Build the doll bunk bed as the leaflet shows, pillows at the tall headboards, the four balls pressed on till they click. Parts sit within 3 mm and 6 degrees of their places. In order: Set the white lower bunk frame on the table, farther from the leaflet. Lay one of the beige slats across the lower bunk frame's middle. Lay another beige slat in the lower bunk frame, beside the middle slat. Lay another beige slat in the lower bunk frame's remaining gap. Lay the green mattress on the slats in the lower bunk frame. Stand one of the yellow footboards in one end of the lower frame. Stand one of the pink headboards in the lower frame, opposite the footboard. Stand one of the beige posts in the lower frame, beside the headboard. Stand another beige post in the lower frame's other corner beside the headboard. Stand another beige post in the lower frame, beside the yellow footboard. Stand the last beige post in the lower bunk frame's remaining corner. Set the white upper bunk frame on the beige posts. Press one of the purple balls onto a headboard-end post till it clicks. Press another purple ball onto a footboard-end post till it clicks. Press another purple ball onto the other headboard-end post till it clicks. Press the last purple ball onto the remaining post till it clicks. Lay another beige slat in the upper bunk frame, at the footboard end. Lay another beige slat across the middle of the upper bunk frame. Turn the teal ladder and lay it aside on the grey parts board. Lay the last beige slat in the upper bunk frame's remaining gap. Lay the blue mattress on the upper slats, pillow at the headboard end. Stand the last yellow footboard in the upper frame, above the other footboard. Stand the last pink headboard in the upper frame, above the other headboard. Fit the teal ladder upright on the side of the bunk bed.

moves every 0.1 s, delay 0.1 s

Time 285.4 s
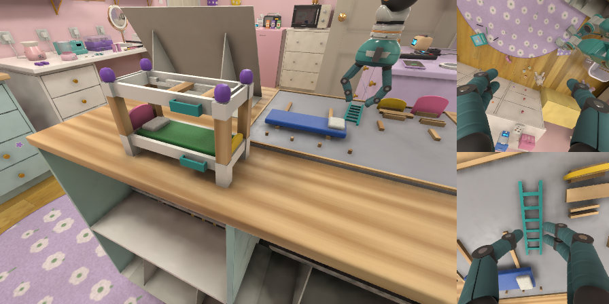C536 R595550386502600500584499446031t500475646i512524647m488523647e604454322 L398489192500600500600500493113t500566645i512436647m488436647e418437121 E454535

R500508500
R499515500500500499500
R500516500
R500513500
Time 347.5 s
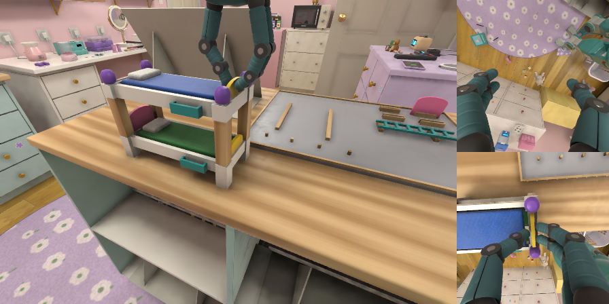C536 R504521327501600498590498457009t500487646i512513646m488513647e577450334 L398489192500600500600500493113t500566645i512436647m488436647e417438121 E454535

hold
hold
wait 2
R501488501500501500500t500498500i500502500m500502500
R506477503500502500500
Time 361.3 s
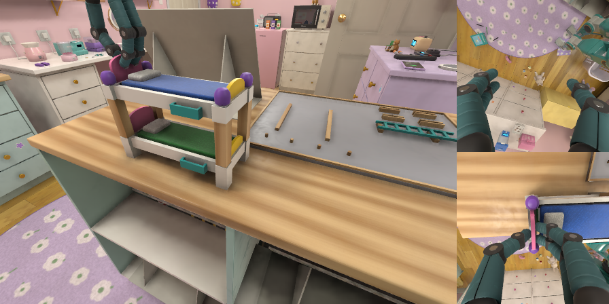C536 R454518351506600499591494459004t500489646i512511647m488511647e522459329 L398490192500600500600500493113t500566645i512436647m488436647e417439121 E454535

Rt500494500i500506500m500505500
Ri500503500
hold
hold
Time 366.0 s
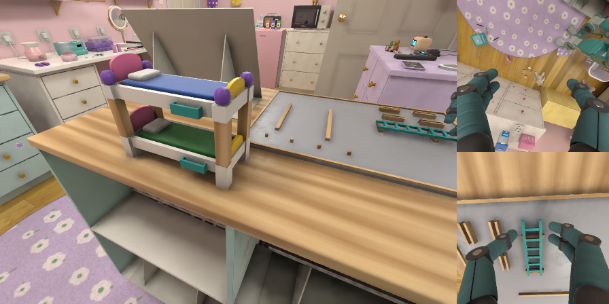C536 R631551351503600498459500409050t500466646i512533647m488533647e622442298 L398489192500600500600500493113t500566645i512436647m488436647e417438121 E454535

R500515501e490502515
R500513500e492503512
R500507500
hold
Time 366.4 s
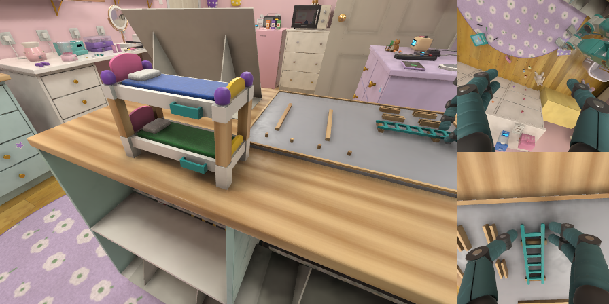C536 R631557351503600498459499409050t500466646i512533647m488533647e618443304 L398490192500600500600500493113t500566645i512436647m488436647e417438121 E454535

R500500500
hold
Rt500505500i500496500m500495500
Rt500506500i500495500m500494500
Rt500506500i500495500m500494500
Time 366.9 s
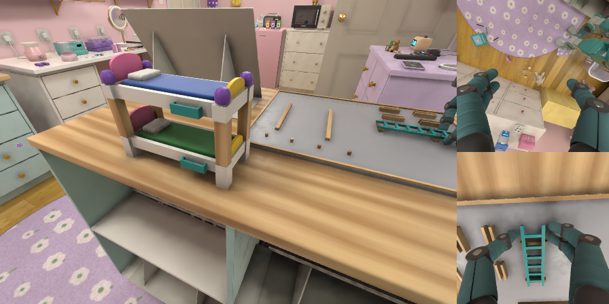C536 R631558351503600498459500409049t500467646i512533647m488532647e618443304 L398489192500600500600500493113t500566645i512436647m488436647e417438121 E454535

Rt500506500i500495500m500494500
Rt500506500i500495500m500494500
Rt500501499i500495500m500499499
Rt500506498i500497499m500495498
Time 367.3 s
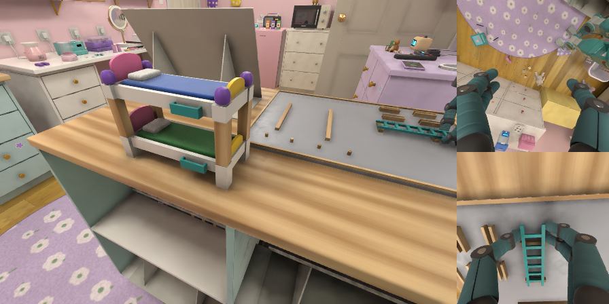C536 R631558351502600498459500409037t500473646i512527647m488527648e618443304 L398489192500600500600500493113t500566645i512436647m488436647e417438121 E454535

Rt500513496i500493498m500490497
Rt500519494i500488496m500486496
Rt500519493i500487496m500485496
hold
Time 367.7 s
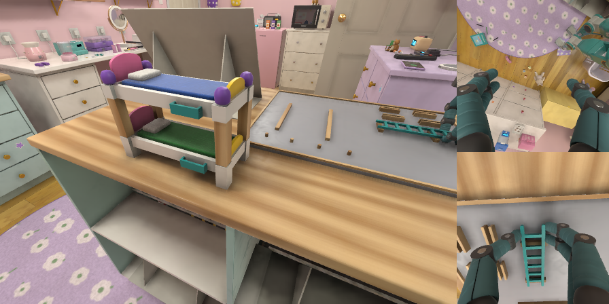C536 R631558351502600498459500409035t500474646i512526647m488526647e618443304 L398489192500600500600500493113t500566645i512436647m488436647e417438121 E454535

Rt500518494i500487496
Ri500486496
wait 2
R500490500
R500480500e505489488
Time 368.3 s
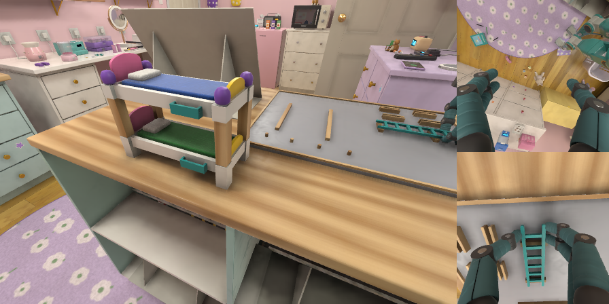C536 R631557351502600498459499409035t500475645i512526646m488526647e618443304 L398489192500600500600500493113t500566645i512436647m488436647e417438121 E454535

R501477499e505488487
R500479499
R500487500
hold
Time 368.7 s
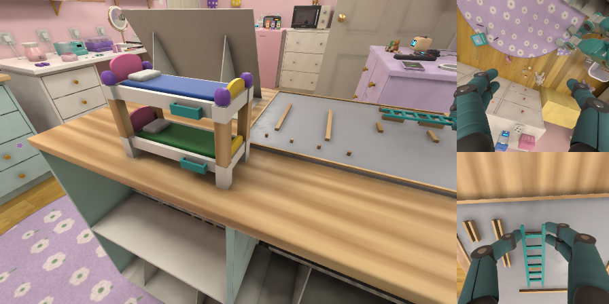C536 R631549351503600499459500409035t500475645i512526646m488526647e620439299 L398490192500600500600500493113t500566645i512436647m488436647e417439121 E454535

hold
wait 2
B500502499
B499506497
B497511495
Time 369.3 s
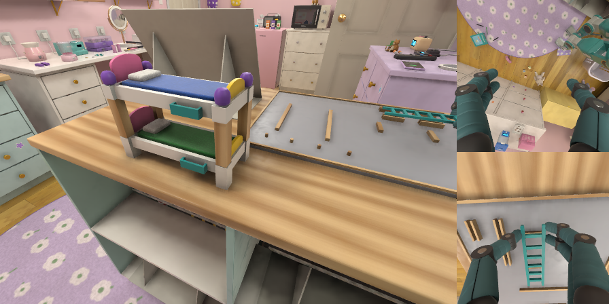C536 R631548351503600498459500409035t500475645i512526646m488526647e620438298 L398490192500600500600500493113t500566645i512436647m488436647e417439121 E454535

B496516494
B495520492
B495523490
B494526488
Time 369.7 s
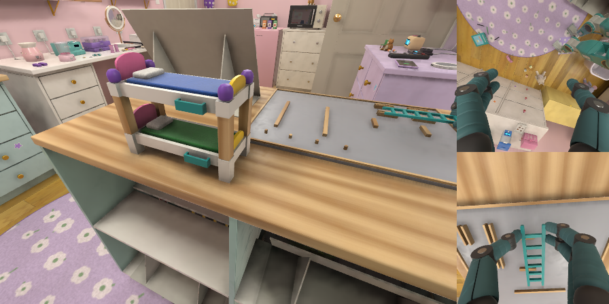C536 R631548351502600498459500409035t500475645i512526646m488526647e620438298 L398490192500600500600500493113t500566645i512436647m488436647e417439121 E454535

B493530487
B493533486
B492535485
B492536485
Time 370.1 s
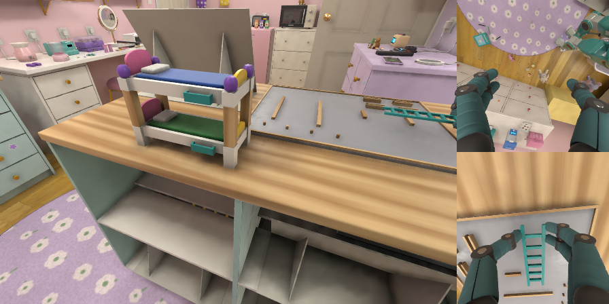C536 R631548351502600498459499409035t500475645i512526646m488526647e620438296 L398490192500600500600500493113t500566645i512436647m488436647e415439119 E454535

B491537484
B491538484
B492538484
B492538484
